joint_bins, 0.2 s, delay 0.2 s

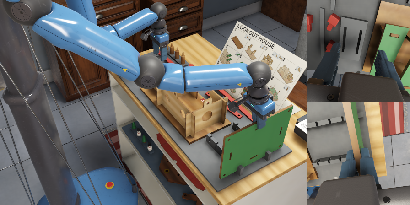R joints -3 45 46 5 -81 -28, 722 -163 228, 18 10 -98, 51 -86 0, 10. L joints 31 -1 103 0 -102 -1, 379 400 146, 0 0 -100, 51 -86 0, 58. Torso joints 834. Base. Camera 430 -1030 1063, -5 76 -65, 100 3 -5

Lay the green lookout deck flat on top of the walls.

128 127 130 128 127 128 0 128 128 128 128 128 128 157 128 128 128 128
